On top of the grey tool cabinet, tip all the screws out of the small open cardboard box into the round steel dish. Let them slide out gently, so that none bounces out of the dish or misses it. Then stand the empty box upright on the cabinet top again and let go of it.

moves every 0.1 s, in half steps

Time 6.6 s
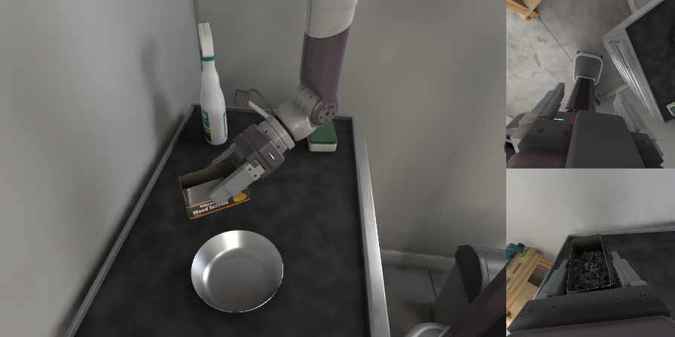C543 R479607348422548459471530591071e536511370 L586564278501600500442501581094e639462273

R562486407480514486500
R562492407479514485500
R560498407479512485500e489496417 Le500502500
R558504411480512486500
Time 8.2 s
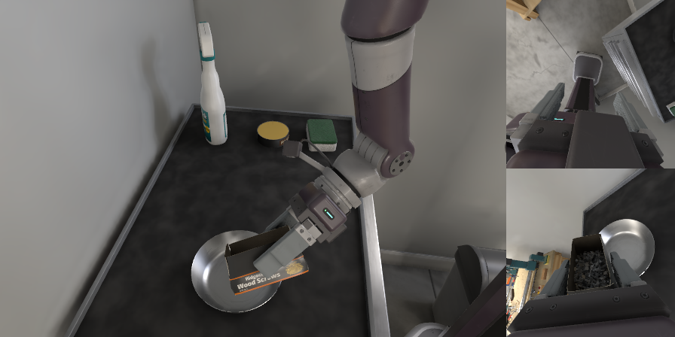C543 R501609315427555460499558581071e534509338 L586564278501600500442501581094e639462273

R507506500480506479500
R508506498476508474500
R508504498476510474500
R504500500478510475500
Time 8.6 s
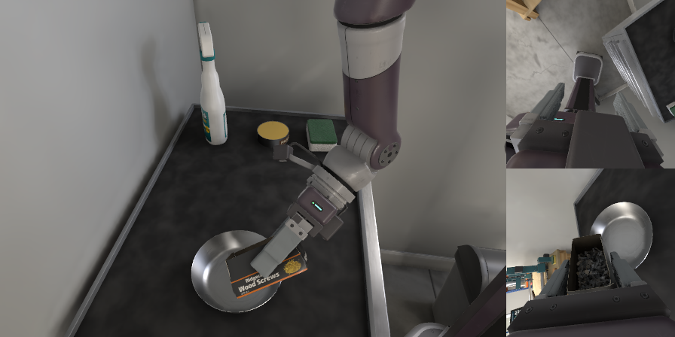C543 R502612315436561454517570570072e534508341 L586564278501600500442501581094e639462273

R502498501478510475500
R500496500481510477500
R502496501483512478500
R499494502483512481500
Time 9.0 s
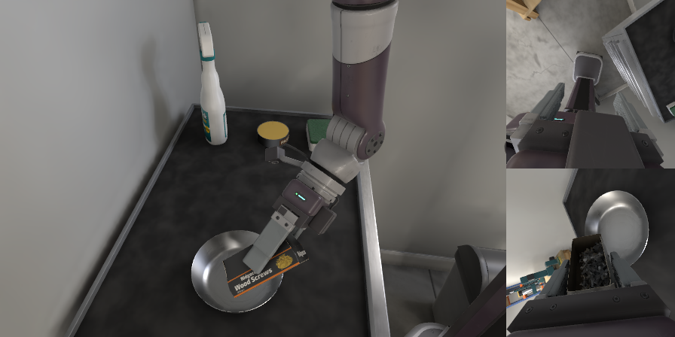C543 R501612315442565451533574559072e535505344 L586564278501600500442501581094e639462273

R500494500485510482500
R500494500486510485500
R497492501486510485500
R499494502484510484500
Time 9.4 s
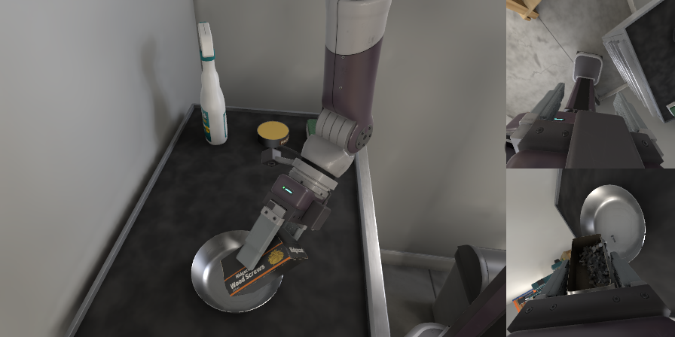C543 R500612315448567448547574548072e535504346 L586564278501600500442501581094e640462273

R496492502486510485500
R499492502486510485500
R497492501485510486500
R496492502485510486500
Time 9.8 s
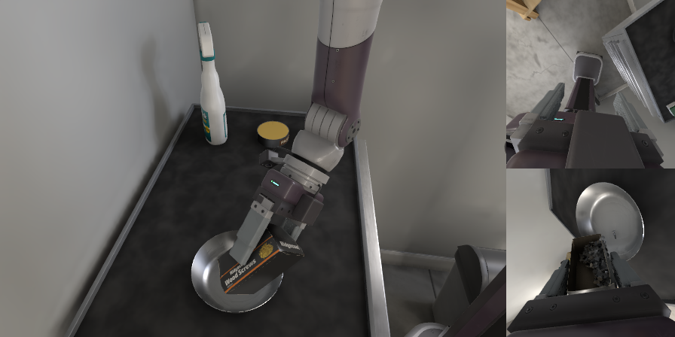C543 R498611315452568444561571534072e535503348 L586564278501600500442501581094e640462273

R496490502483510485500
R498490503483510485500
R498492503485510486500
R496490502485510486500
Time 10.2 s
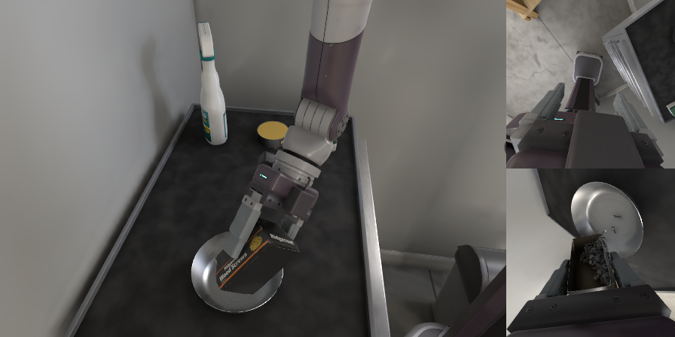C543 R497610316456566440571567521072e534503351 L586564278501600500442501581094e640462273

R496490502482510487500
R498492503482510487500
R498492503482508487500
R496490502482508487500
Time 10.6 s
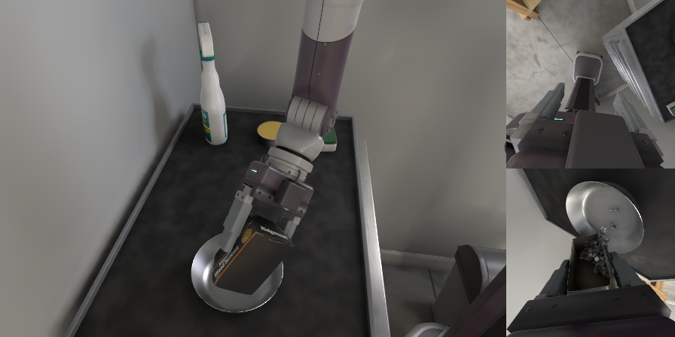C543 R496609317458563435578561509072e534505354 L586564278501600500442501581094e640462273

R497490505482508487500
R497492505481506489500
R497492505481504489500
R499494506481504489500
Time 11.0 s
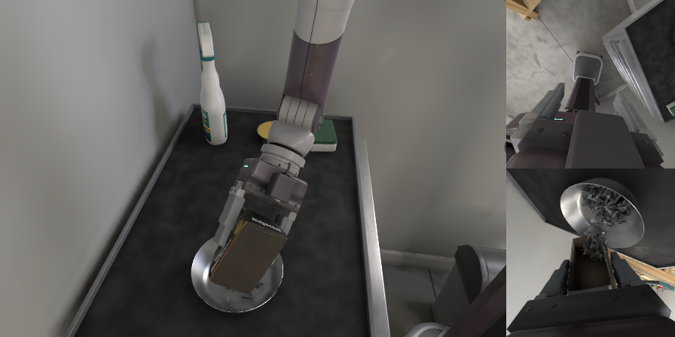C543 R494608318462557428585552497071e533508358 L586564278501600500442501581094e640462273

R499492506481504489500
R500494507479504488500
R499494509478502489500
R499496509477500488500
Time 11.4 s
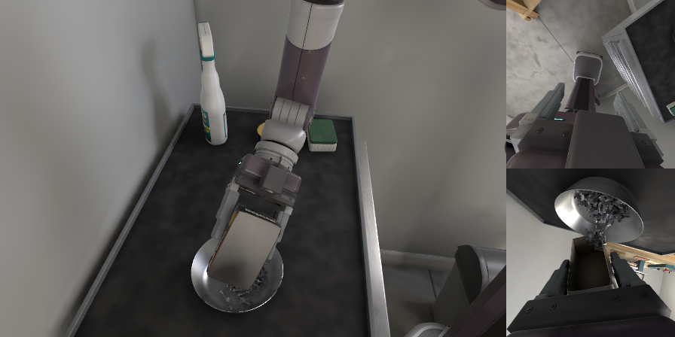C543 R493608319465549420589543488071e532512363 L586564278501600500442501581094e640462273

R499498509477500488500
R499500509478500489500
R502500508480498490500
R503498507485498494500
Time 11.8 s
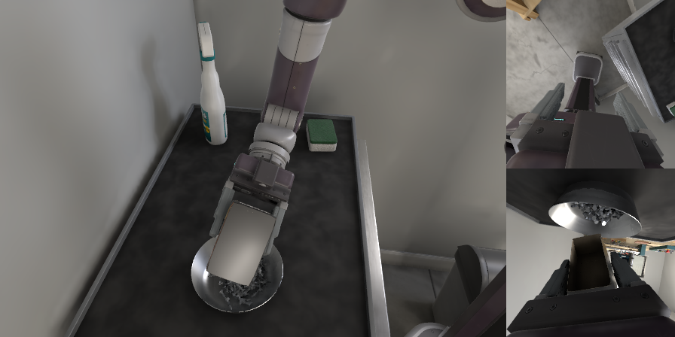C543 R493609321470539413593533483071e530519367 L586564278501600500442501581094e640462273

R502498504490498497500
R502498501494500499500
R503496499
hold
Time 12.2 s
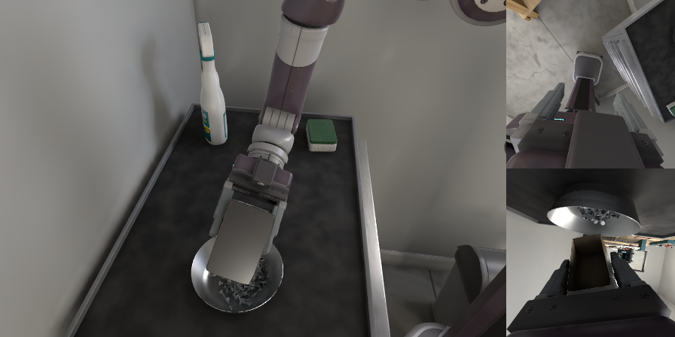C543 R493609322471536411593531482071e530522369 L586564278501600500442501581094e640462273

hold
R503496499506490522500
R503496499515482546500
R504496500523474567500
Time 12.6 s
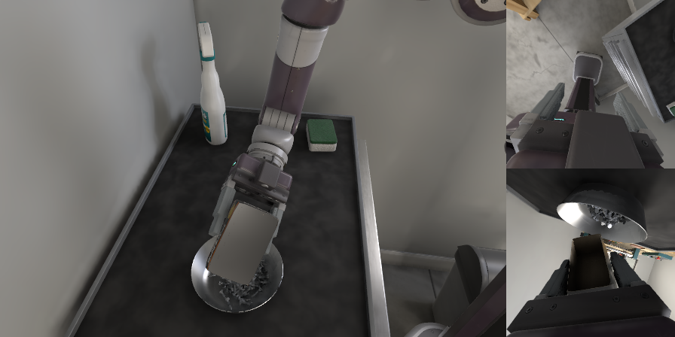C543 R493609321471536411585552493071e530522369 L586564278501600500442501581094e640462273

R504496500528466582500
R504496500530464590500
R503496499531464593500
R503496499530464590500
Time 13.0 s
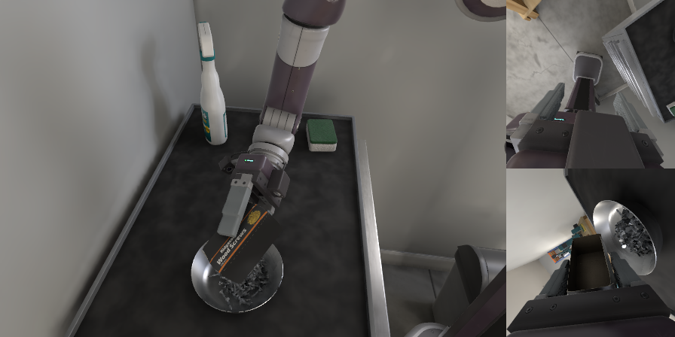C543 R493609322471536412531591527071e530522369 L586564278501600500442501581094e640462273

R503496499530462590500
R504496500530464590500
R504496500527466584500
R503496499523470574500
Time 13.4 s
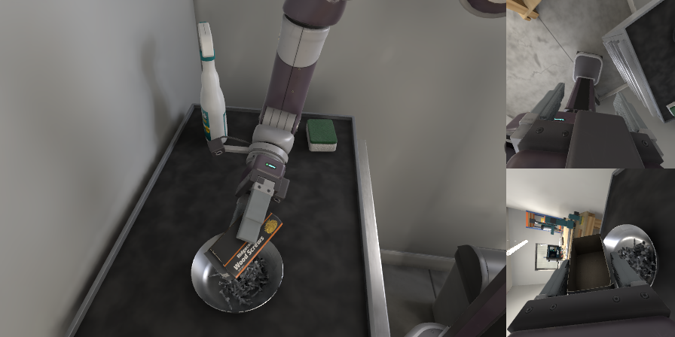C543 R493609322471536411463581545071e531522369 L586564278501600500442501581094e640462273

R502494501521476563500
R494488515519492546500
R483484532517508534500
R474482547514514527500
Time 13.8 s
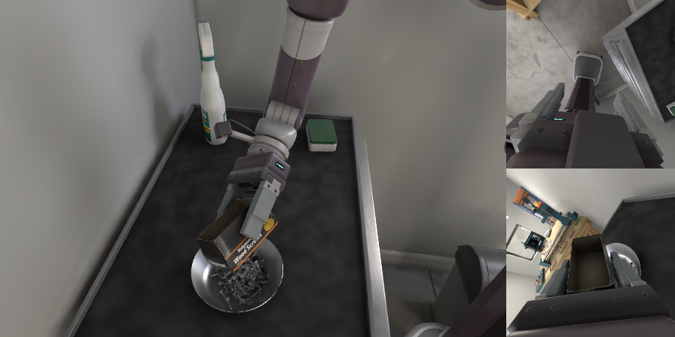C543 R490607326461537416439558554071e532520370 L586564278501600500442501581094e640462273

R468484558514516527500
R462488573517516526500
R456494581518516525500e506498536 Le497502501
R453500586521516524500
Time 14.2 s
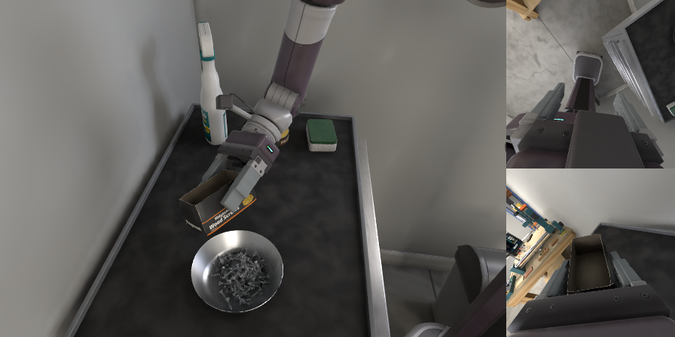C543 R480606342445538426436538567071e534519377 L586564278501600500442501581094e640463273

R455510587522516522500
R454516589522516522500
R456522586523516520500
R459534580525516520500
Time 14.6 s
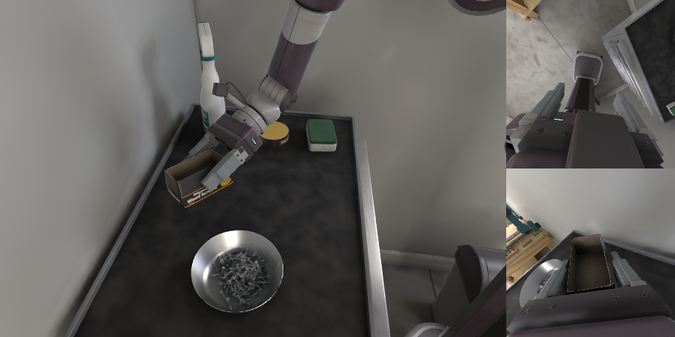C543 R469611361431540439440515578071e536524383 L586564278501600500442501581094e640463273

R462546575525516517500
R471552557517512510500
R481554540510508506500
R492546521505506503500
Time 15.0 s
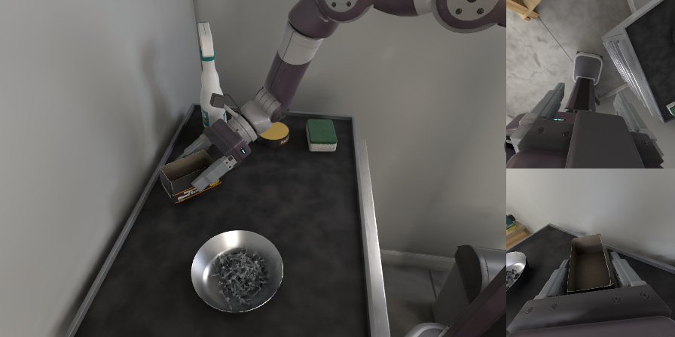C543 R463623372424541449445502583071e536536387 L586564278501600500442501581094e640463273

R499538509
R502522501
R503512499
hold
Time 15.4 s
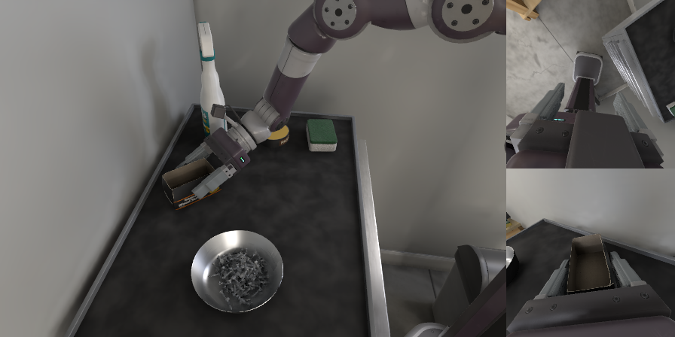C543 R463628373424541450446501584071e536543387 L586564278501600500442501581094e640463273

hold
hold
R503498499501498503523
hold
hold
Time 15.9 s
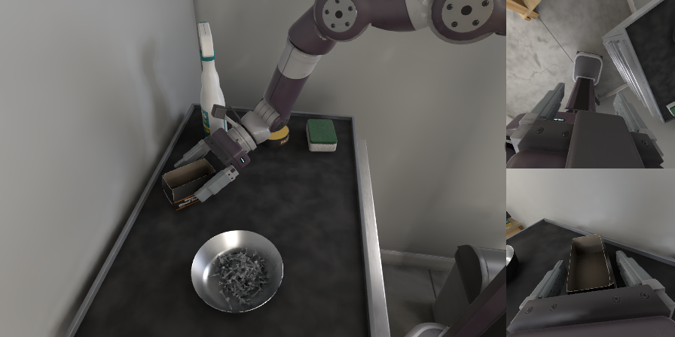C543 R463628373424540450445500584094e536544387 L586564278501600500442501581094e640463273

hold
R507494500
R514488504
R523476512
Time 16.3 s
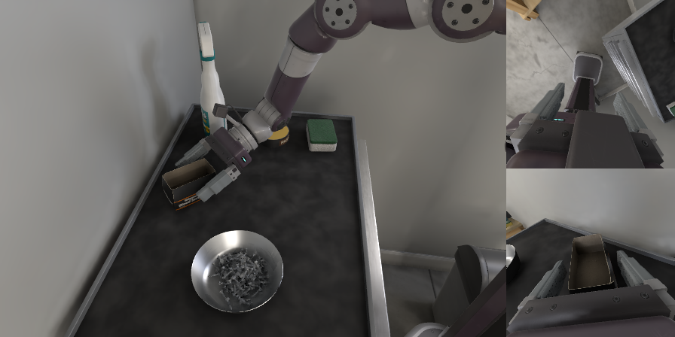C543 R464627373424540450445500584094e537542388 L586564278501600500442501581094e640463273

R534462520
R541448524500500500500
R546436528
R546430528
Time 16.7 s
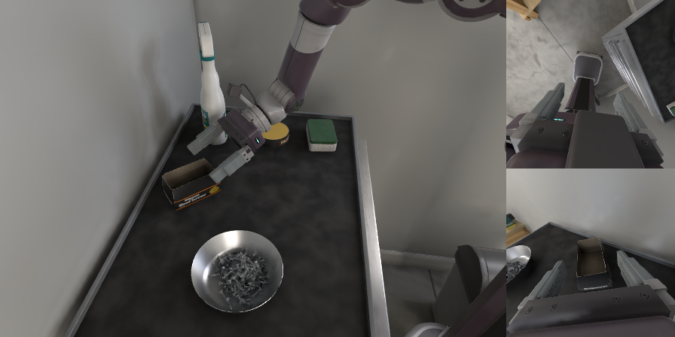C543 R472617379423540450446500584094e540530393 L586564278501600500442501581094e640463273

R543432526
R534442520
R523460512
R514476504
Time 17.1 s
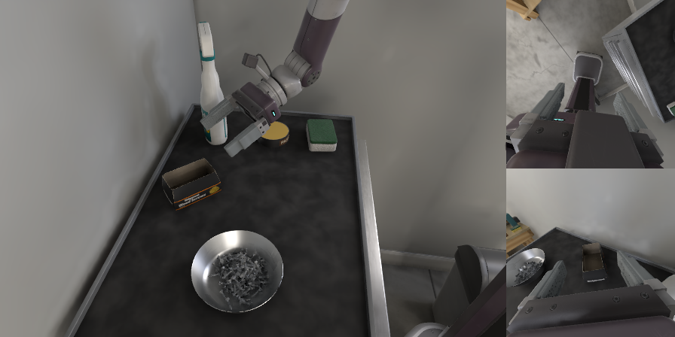C543 R479605383423540450446500584094e546519396 L586564278501600500442501581094e640463273

hold
hold
hold
hold
